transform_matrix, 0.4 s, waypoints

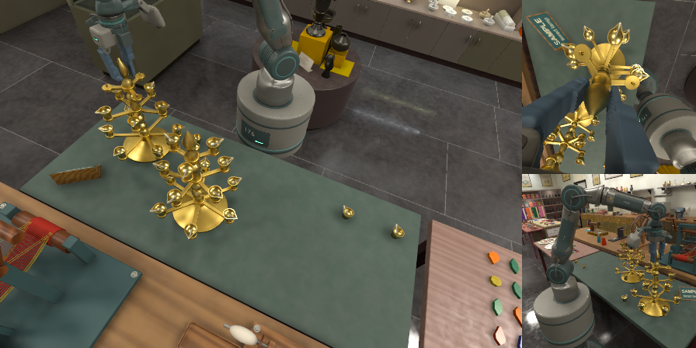R 467 -294 325, 0 1 -100, -100 7 0, 32. Base. Camera 921 423 878, -53 -25 -81, -54 84 9
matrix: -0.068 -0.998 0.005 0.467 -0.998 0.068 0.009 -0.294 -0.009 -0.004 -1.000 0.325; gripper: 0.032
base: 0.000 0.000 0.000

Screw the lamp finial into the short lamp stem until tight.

matrix: -0.867 -0.498 -0.005 0.475 -0.498 0.867 0.013 -0.280 -0.002 0.014 -1.000 0.325; gripper: 0.000
